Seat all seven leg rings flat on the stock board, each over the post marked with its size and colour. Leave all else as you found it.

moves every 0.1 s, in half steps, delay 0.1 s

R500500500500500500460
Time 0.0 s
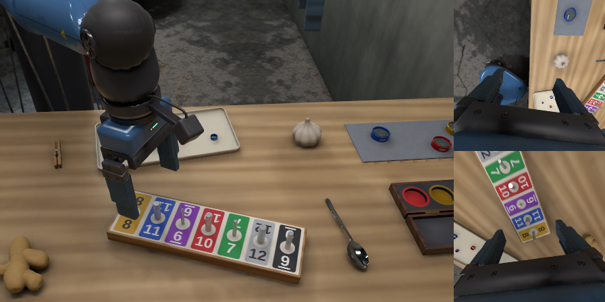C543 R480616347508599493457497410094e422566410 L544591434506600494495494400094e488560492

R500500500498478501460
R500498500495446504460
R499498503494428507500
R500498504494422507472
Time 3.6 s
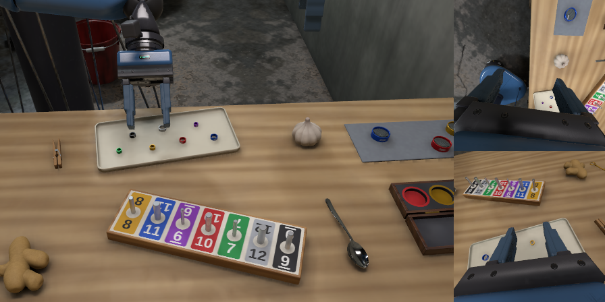C543 R473622388511558419401500487050e389570431 L544591434506600494495494400094e489560492

R501516497
R503532497
R503540497
R501540497502500499500
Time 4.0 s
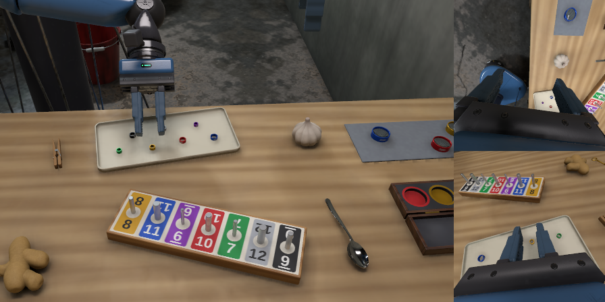C543 R474628388510558419401500488025e391570431 L544591434506600494495494400094e488560492

R500530500
R500518500
R500508500
hold
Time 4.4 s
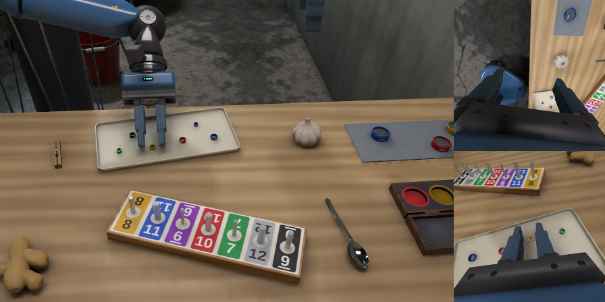C543 R473633387510559420401500488025e393570431 L544591434506600494495494400094e489560492

hold
R501500502500500500475
hold
hold
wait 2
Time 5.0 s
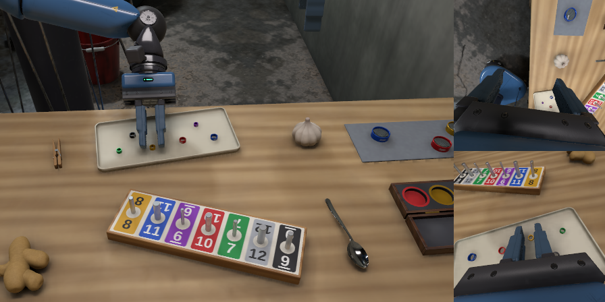C543 R474633388510559420401500488010e393570431 L544591434506600494495494400094e489560492

hold
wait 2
R499482492
R497462482
R496446461500502500500
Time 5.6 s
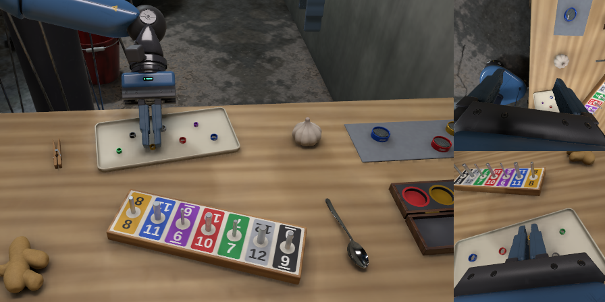C543 R474631386510559420401500488010e391570432 L544591434506600494495494400094e489560492

R496438439498506501500
R496446420498508501500
R495458408500508500500
R493472402500508500500
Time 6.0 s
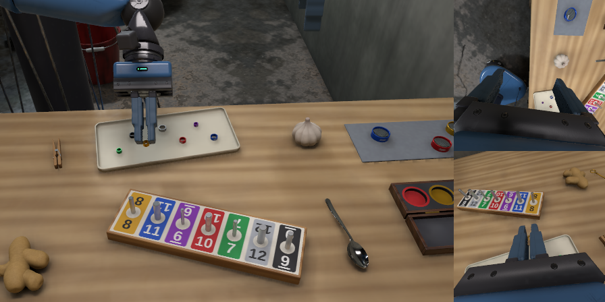C543 R473619372507559420400500492010e392570434 L544591435506600494495494400094e488560492

R493484402498508501500
R495500414498506501500
R495512431498504501500
R496516456
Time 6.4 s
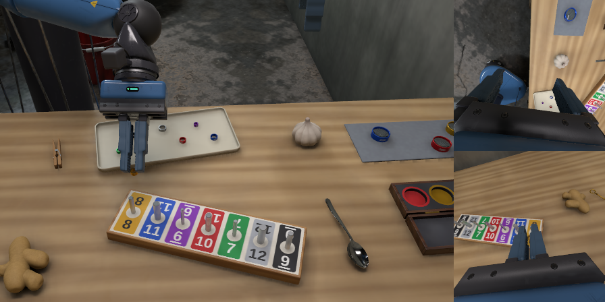C543 R472617351502559419400500497010e400571433 L544591434506600494495494400094e489560492

R499512479
R500508494
hold
hold
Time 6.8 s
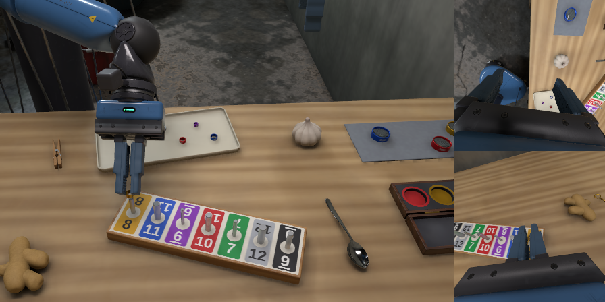C543 R471619347502559419400500497010e401571432 L544591434506600494495494400094e488560492

hold
R500502500
R500506500
R500508500
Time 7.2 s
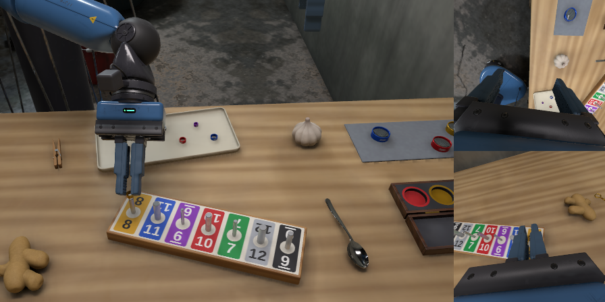C543 R471620347502559419400499498010e401571432 L544591434506600494495494400094e489560492

R500508500
hold
hold
hold
R500512500
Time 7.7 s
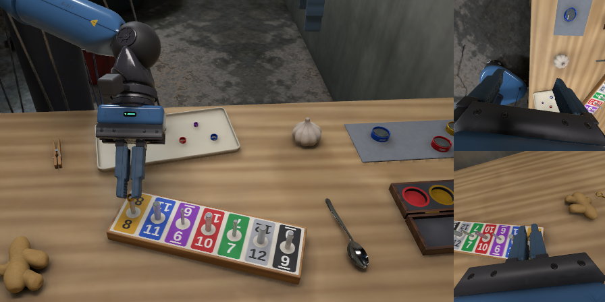C543 R471621347502559419400499497010e401571432 L544591434506600494495494400094e489560492

R500526500
R501530502
R501530502
R500524500
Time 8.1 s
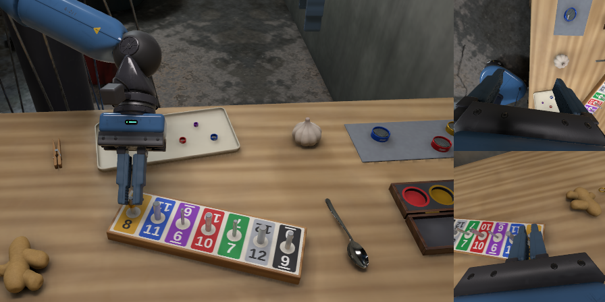C543 R471626347502559419400499498010e403571431 L544591434506600494495494400094e489560492

R498514501
hold
hold
R500500500
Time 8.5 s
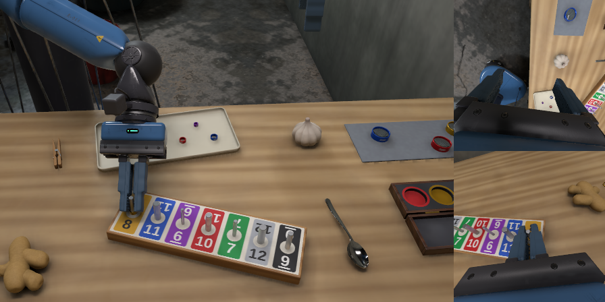C543 R471629347502559419400500497010e403571431 L544591434506600494495494400094e489560492

hold
R500500500500500500515
hold
hold
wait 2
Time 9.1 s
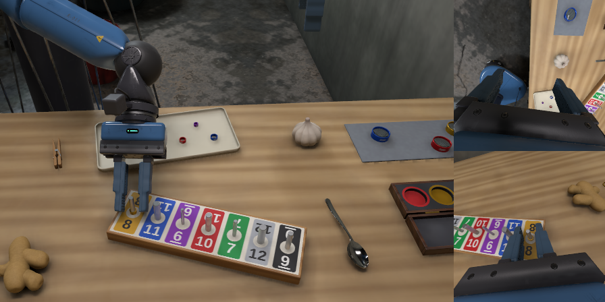C543 R471629347502559419400500497025e403571431 L544591434506600494495494400094e489560492

hold
R499482509
R501464521
R513454540
R526452558
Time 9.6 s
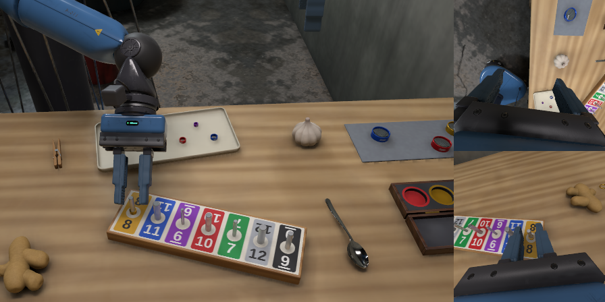C543 R472624350502559419400500497025e401571432 L544591434506600494495494400094e489560492

R541470574500498500500
R553490583500496500500
R557504583500496500500
R559512582500494500500
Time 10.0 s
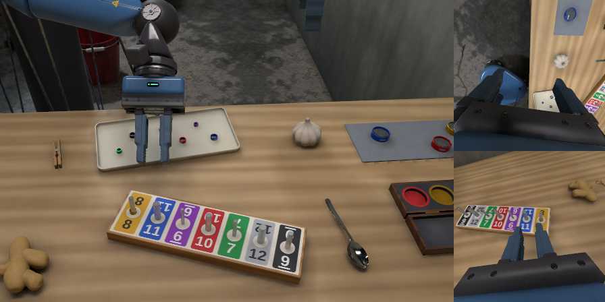C543 R481619367504559419400500495025e403571432 L544591435506600494495494400094e489560492

R561520582502494499500
R561524582502494499500
R556530579500494500500
R550534571500494500500
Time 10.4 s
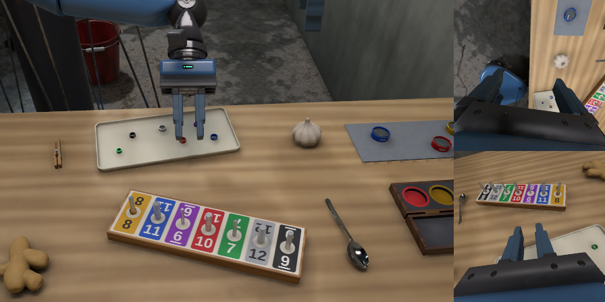C543 R494623386507558419400500491025e414570432 L544591434506600494495494400094e489560492

R537530552502496499500
R523524534502496499500
R510514515
hold
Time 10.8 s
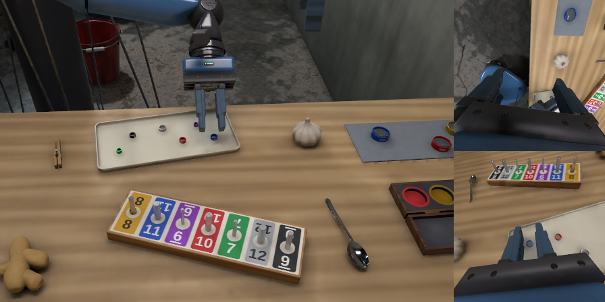C543 R501629396510558419401500488025e420569434 L544591435506600494495494400094e489560492

R500500500
hold
hold
R503508501
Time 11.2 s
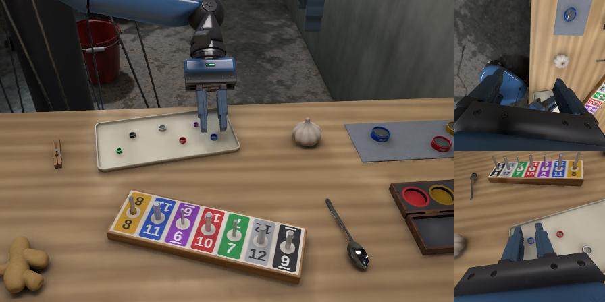C543 R501630396510559420401500488025e420569434 L544591434506600494495494400094e488560492

R503518501
R503516501
R500512500
R500506500
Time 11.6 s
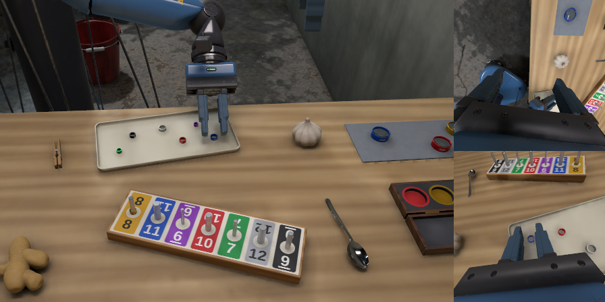C543 R502633396510559420401500488025e422568434 L544591434506600494495494400094e489560492

hold
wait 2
R500500500500500500475
hold
hold
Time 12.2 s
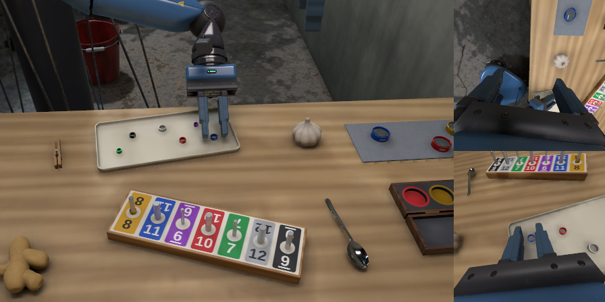C543 R502633396510559420401500488025e423568434 L544591434506600494495494400094e489560492

hold
hold
hold
hold
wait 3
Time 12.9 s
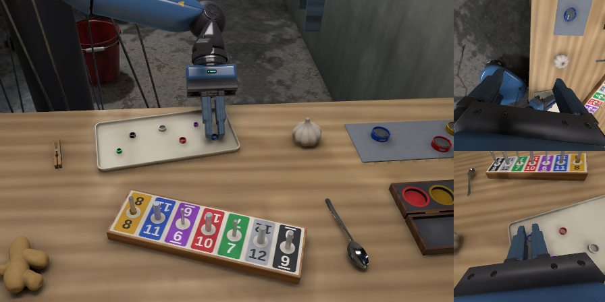C543 R502633396510559420401500488012e423568434 L544591434506600494495494400094e489560492

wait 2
R495482491
R490464480
R482450458500502500500
R473444435500504500500
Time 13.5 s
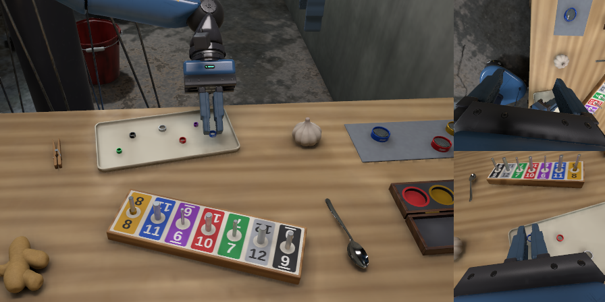C543 R500626391510559420401500488012e417569433 L544591435506600494495494400094e489560492

R465450419500506500500
R462462412498506501500
R461472408497506499500
R460480404497508499500
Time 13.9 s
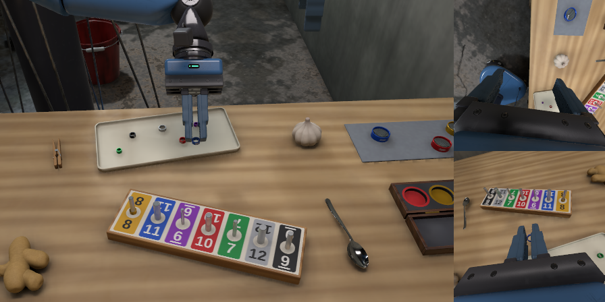C543 R492617372506559420400500492012e410570431 L544591434506600494495494400094e489560492

R460488404498508501500
R462496405498506501500
R466506417498504501500
R472514431500502500500
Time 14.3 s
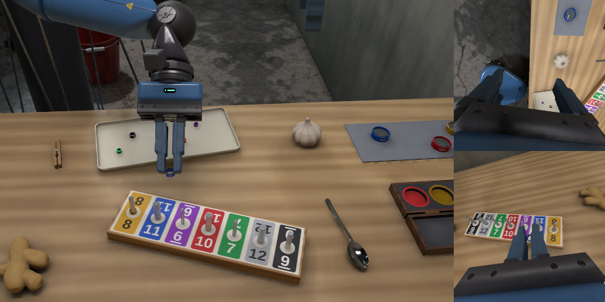C543 R484617351502559419400500497012e409570429 L544591434506600494495494400094e488560492

R481514456500502500500
R492512479
R497506493
R499502498
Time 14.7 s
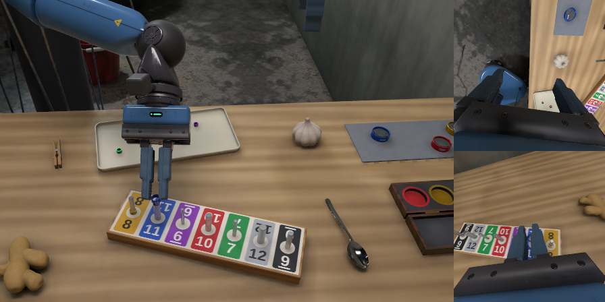C543 R481619344501559419400500498012e410570428 L544591434506600494495494400094e488560492

hold
hold
R500502500
R501504502
R501508502
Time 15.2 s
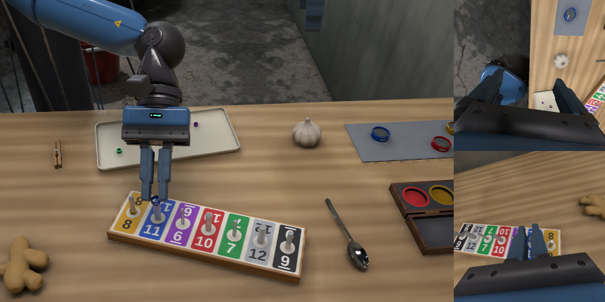C543 R481620344501559419400500498012e410570428 L544591434506600494495494400094e489560492

R500510500
hold
hold
hold
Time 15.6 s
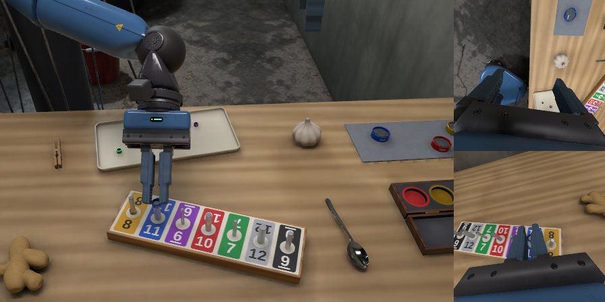C543 R481621344502559419400500498012e410570428 L544591434506600494495494400094e489560492

R498512501
R498524501
R500530500
R501530502
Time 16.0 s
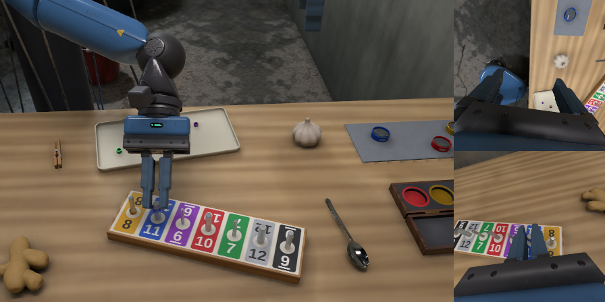C543 R481626344502559419400500498012e411570427 L544591434506600494495494400094e489560492

R501522502
R500512500
R500504500
hold
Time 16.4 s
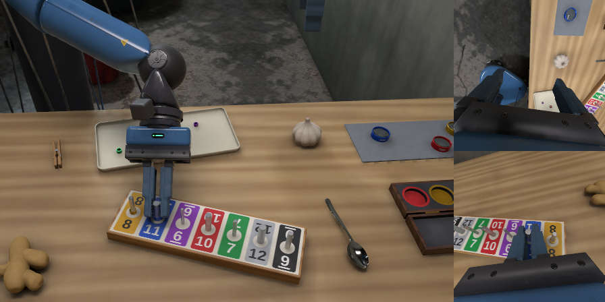C543 R481629345502559419400500498012e412570427 L544591434506600494495494400094e489560492

R500500500
hold
R500500500500500500512
hold
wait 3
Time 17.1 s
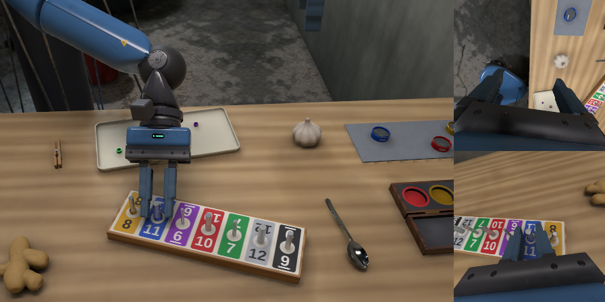C543 R481629345502559419400500498024e412570427 L544591434506600494495494400094e489560492

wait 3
R499480509
R500462522
R504450545
R509446569500498500500
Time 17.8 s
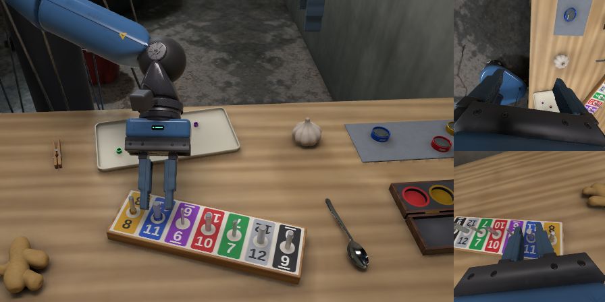C543 R481624348502559419400500498024e409570429 L544591434506600494495494400094e489560492

R516460588
R520478597500496500500
R523488600500494500500
R524496602500494500500
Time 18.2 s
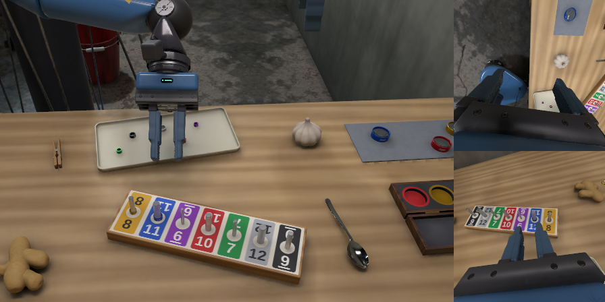C543 R485616368504559419400500495024e404571431 L544591435506600494495494400094e489560492

R524504604500494500500
R524510602500494500500
R523518600500496500500
R521524595500496500500
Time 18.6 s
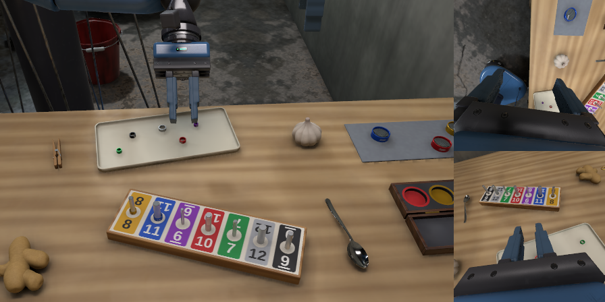C543 R490617391508558419400500491024e407570432 L544591434506600494495494400094e489560492

R515524569502496499500
R510522543503496501500
R506514521
hold
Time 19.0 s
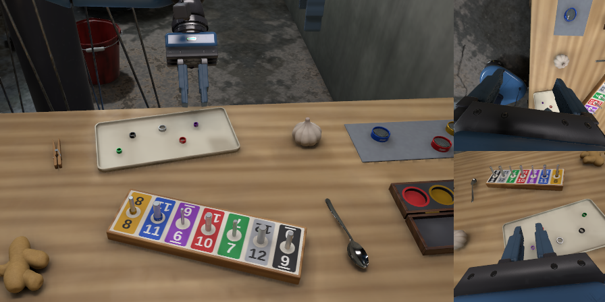C543 R493622405510559420401500488024e411570434 L544591435506600494495494400094e489560492

hold
hold
R500518500
R501536502
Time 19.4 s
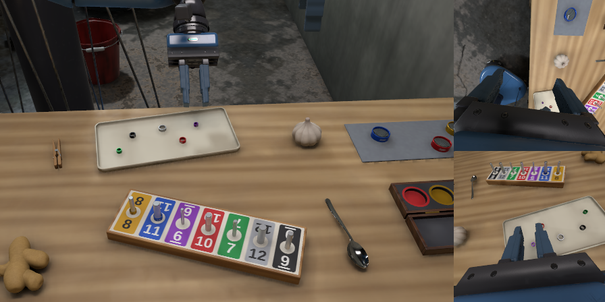C543 R493624405510559420401500488024e411570434 L544591434506600494495494400094e489560492

R501542502
R501542502
R500532500
R498518501
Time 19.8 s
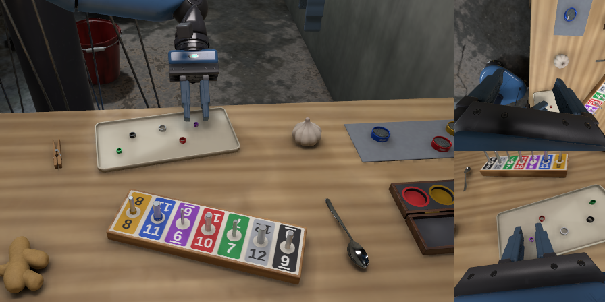C543 R493632405510559420401500488024e414570435 L544591434506600494495494400094e488560492

R498508501
hold
hold
hold
R500498500500500500475
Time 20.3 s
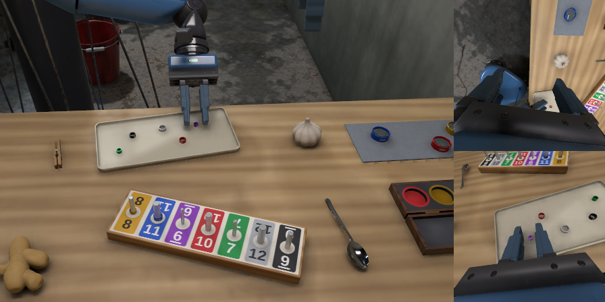C543 R493633405510559420401500488024e414570435 L544591434506600494495494400094e489560492

hold
R500500500
hold
hold
hold
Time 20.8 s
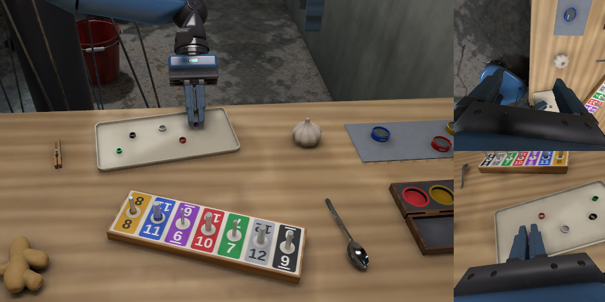C543 R493633405510559420401500488008e414570435 L544591434506600494495494400094e489560492

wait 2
R499484492
R499466479
R498454456
R496450433499502498500
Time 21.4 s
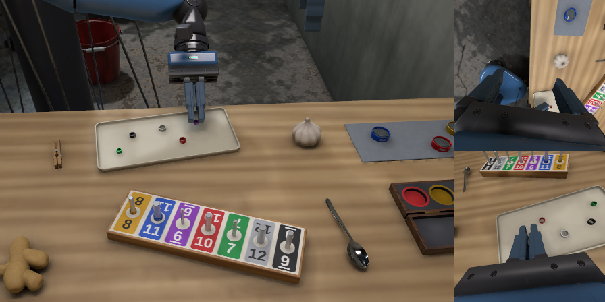C543 R493629402510559420401500488008e411570433 L544591435506600494495494400094e489560492

R495454419497504499500
R496462410498506501500
R496470405498506501500
R498476404498506501500
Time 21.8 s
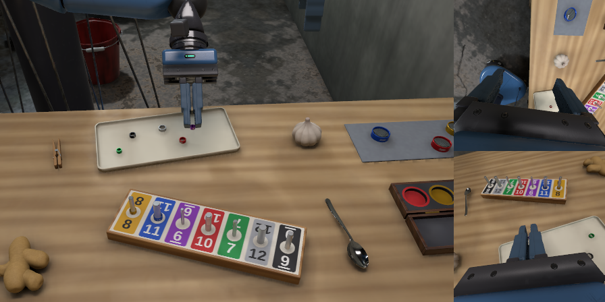C543 R492619383507559420400500491008e409570431 L544591434506600494495494400094e488560492

R497484403500506500500
R497488401499506498500
R495494401497506499500
R496502405498504501500
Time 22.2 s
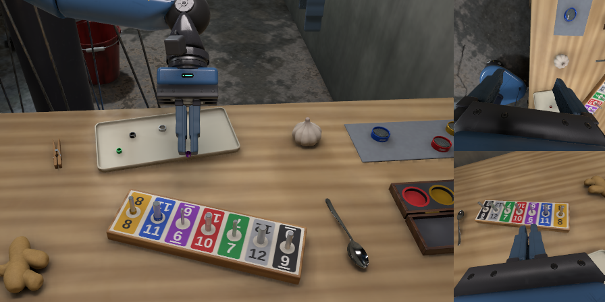C543 R491616361504559419400500496008e413570428 L544591434506600494495494400094e488560492

R499508417500502500500
R499514434500502500500
R497514458
R499510481
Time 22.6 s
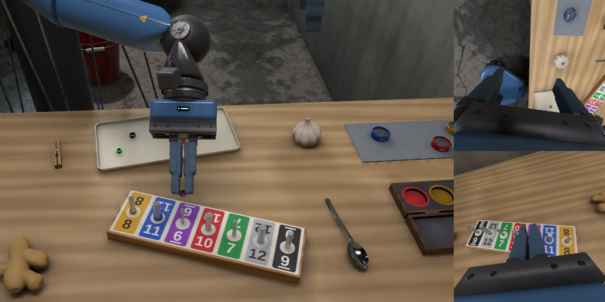C543 R491618344501559419400500498008e419569424 L544591434506600494495494400094e488560492

R500506494
hold
hold
R501502502
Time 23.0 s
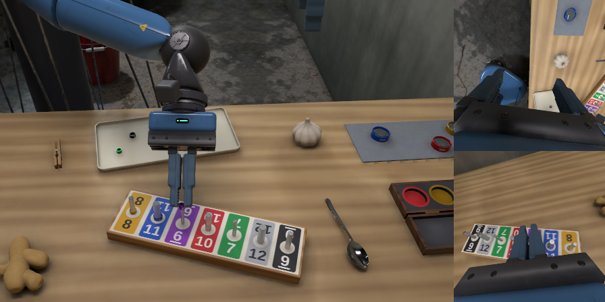C543 R491619342502559419400500498008e419569424 L544591434506600494495494400094e488560492

R501506502
R500508500
R500508500
R500504500
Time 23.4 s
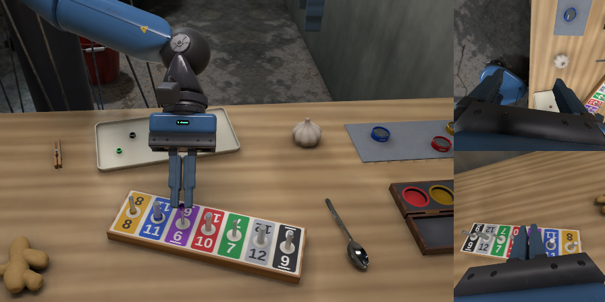C543 R491621342502559419400500498008e419569423 L544591434506600494495494400094e489560492

hold
hold
R500512500
R500524500
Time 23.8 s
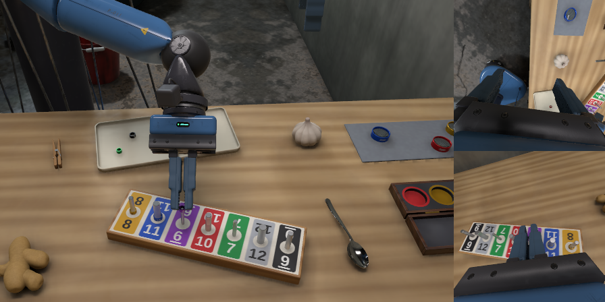C543 R491622342502559419400500498008e420568423 L544591434506600494495494400094e489560492

R500530500
R501532502
R498524501
R498512501
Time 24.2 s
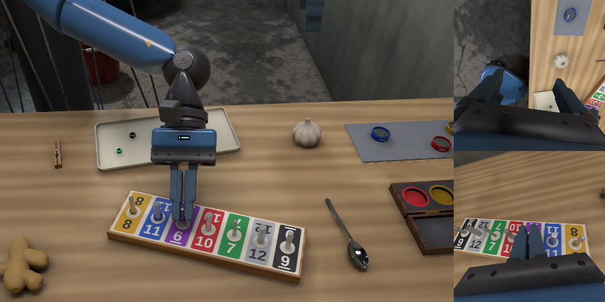C543 R491629342502559419400500498008e421568422 L544591434506600494495494400094e489560492

R500504500
hold
hold
R500500500500500500517
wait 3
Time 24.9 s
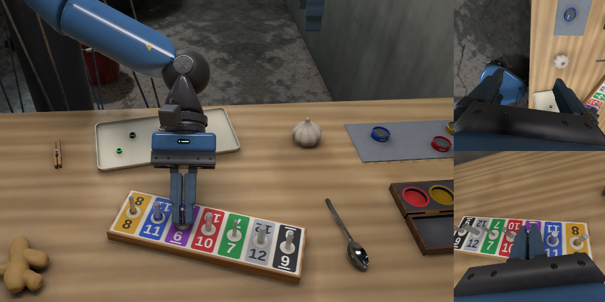C543 R491629342502559419400500498008e422568422 L544591434506600494495494400094e489560492

hold
hold
hold
hold
R500480511
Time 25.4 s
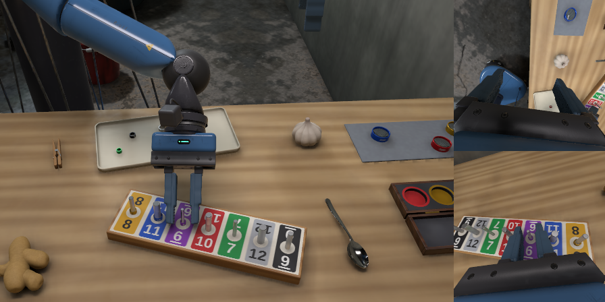C543 R491629342502559419400500498025e422568422 L544591434506600494495494400094e489560492

R498460524
R496452551
R495454577500498500500
R493474595500496500500
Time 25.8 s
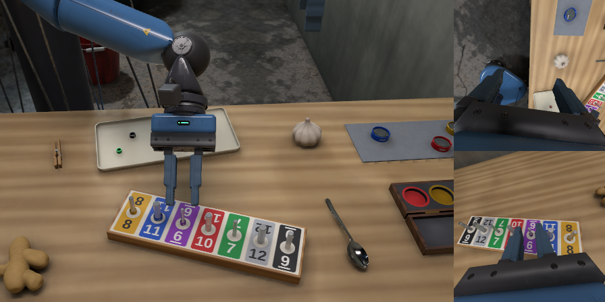C543 R490621351502559419400500497025e415570427 L544592434506600494495494400094e489560492

R492496603500494500500
R492514608500494500500
R491524606500494500500
R491534602500494500500
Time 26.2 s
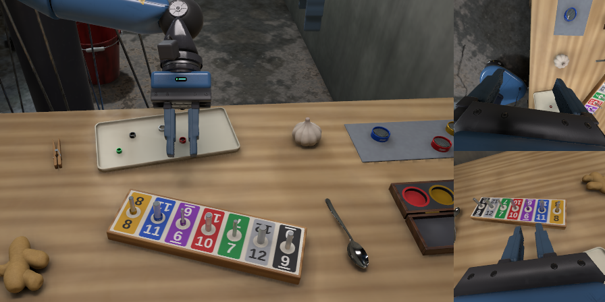C543 R488621374506559419400500493025e406570431 L544591435506600494495494400094e489560492

R492538593500494500500
R495536570500494500500
R497530544500494500500
R499518520
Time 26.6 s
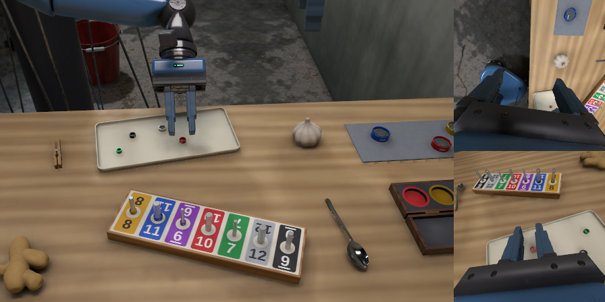C543 R487628392510558419401501488025e405571432 L544591434506600494495494400094e489560492

hold
hold
hold
R501510502
